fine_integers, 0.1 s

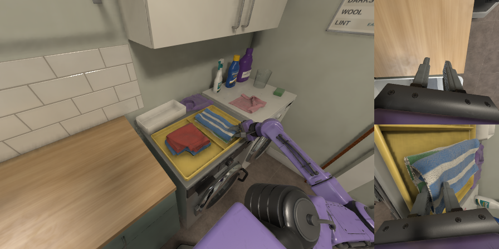R 376 -581 51, 75 1 -66, 66 0 75, 30. L 433 351 183, 0 0 -100, -97 23 0, 30. Base. Head -38 42. Camera 116 -52 579, 59 -46 -67, -62 -79 0
37565,-58080,5061,17237,17221,7823,2964,43279,35054,18254,-19501,24600,29,3008,0,0,0,-6633,7322

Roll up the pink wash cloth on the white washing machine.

36934,-58087,5453,17228,17264,7716,2964,43269,35049,18216,-19506,24604,25,3008,5,1,2,-6629,7323
